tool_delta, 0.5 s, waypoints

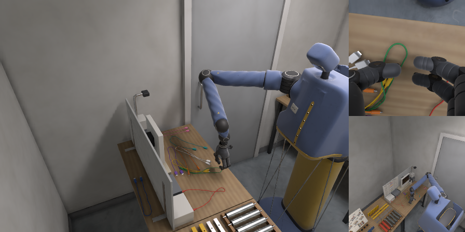R 294 1315 1299, -2 100 -1, 43 0 -90, 18, tips 0 -21 159, 15 20 160, -15 20 160. Base. Camera 1389, -2 56 83, 100 3 0

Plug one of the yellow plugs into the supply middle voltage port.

R502501551500500501485t500510495i500492497m500492497 B500500500
